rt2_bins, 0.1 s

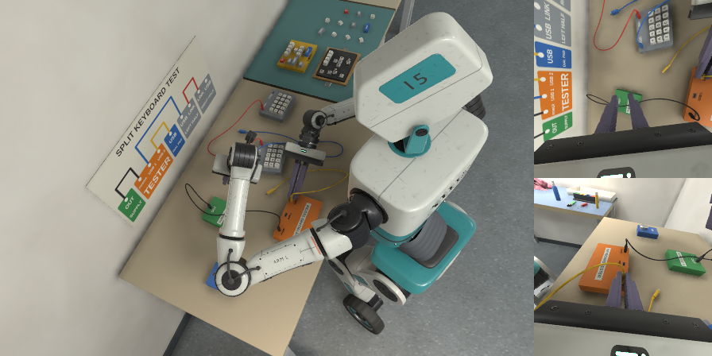R 312 198 847, -32 79 -53, 92 38 1, 7. L 438 331 971, 40 9 -91, -75 -54 -38, 24. Base. Camera -163 544 2017, 43 -25 -87, -69 -71 -14

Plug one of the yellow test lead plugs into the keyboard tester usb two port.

0 128 128 131 130 129 128 255 128 128 128 128 128 128 208 128 128 128
